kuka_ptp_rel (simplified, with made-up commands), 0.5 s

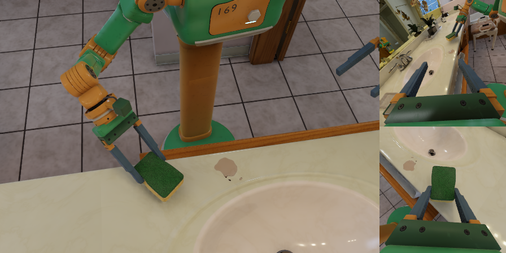R joints -14 36 40 125 -106 87 -31, 356 -269 914, 62 39 -69, 53 -85 0, 55. L joints -10 69 21 100 -40 77 -88, 339 196 1028, 27 -92 -29, -94 -19 -27, 80. Torso joints 774. Camera 652 -283 1551, -49 17 -85, 29 96 2

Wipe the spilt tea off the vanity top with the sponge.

R: PTP_REL {A1 5.83, A2 1.06, A3 -11.91, A4 -5.94, A5 3.41, A6 -0.02, A7 -10.84}
R: GRIP(54.1)
L: PTP_REL {A1 -0.16, A2 0.00, A3 0.35, A4 0.15, A5 0.01, A6 0.05, A7 0.19}
